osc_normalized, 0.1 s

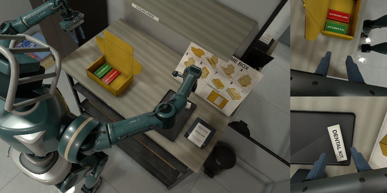R 583 -439 94, 0 0 -100, 98 18 0, 57. L 515 196 212, -5 -37 -93, -99 14 -1, 36. Base. Camera -111 -486 1095, 49 19 -85, 50 -86 9

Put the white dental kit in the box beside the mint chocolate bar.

[0.002, 0.001, -0.097, 0.001, 0.001, 0.006, 0.06, 0.000, 0.000, 0.000, 0.000, 0.000, 0.000, 0.34, 0.000, 0.000, 0.000]
